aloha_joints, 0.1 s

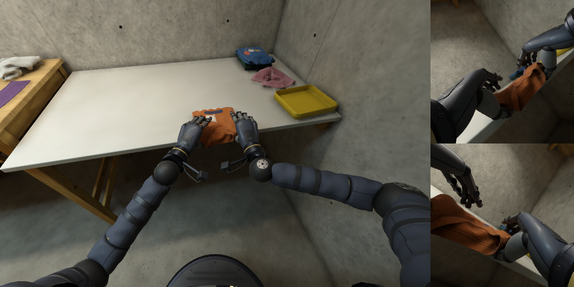R joints 50 40 -82 110 -41 -59 99, 607 -77 29, 80 17 -57, 56 12 82, 61, tips 15 14 124, 21 102 125, 4 78 125, -12 75 121, -28 73 110. L joints 10 17 -30 112 -13 -23 31, 580 38 28, 75 -33 -58, -53 23 -82, 66, tips 15 -10 125, 21 -102 126, 4 -80 126, -13 -78 122, -27 -85 110. Torso joints 548. Base. Head 0 49. Camera 128 0 477, 66 0 -75, 0 -100 0
[0.179, 0.292, -0.526, 1.962, -0.225, -0.410, 0.547, 0.69, 0.015, -0.010, 0.125, 0.021, -0.102, 0.126, 0.004, -0.080, 0.126, -0.013, -0.078, 0.122, -0.027, -0.085, 0.110, 0.875, 0.693, -1.429, 1.924, -0.715, -1.024, 1.721, 0.63, 0.015, 0.014, 0.124, 0.021, 0.102, 0.125, 0.004, 0.078, 0.125, -0.012, 0.075, 0.121, -0.028, 0.073, 0.110, 0.548, 0.000, 0.000, 0.000, -0.001, 0.850]

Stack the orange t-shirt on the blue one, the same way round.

[0.173, 0.295, -0.524, 1.966, -0.226, -0.408, 0.547, 0.63, 0.015, -0.013, 0.125, 0.021, -0.103, 0.125, 0.004, -0.075, 0.126, -0.013, -0.073, 0.122, -0.027, -0.090, 0.109, 0.871, 0.695, -1.429, 1.925, -0.720, -1.024, 1.723, 0.58, 0.015, 0.017, 0.124, 0.021, 0.104, 0.125, 0.004, 0.073, 0.125, -0.012, 0.070, 0.121, -0.028, 0.069, 0.110, 0.548, 0.000, 0.000, 0.000, 0.000, 0.850]
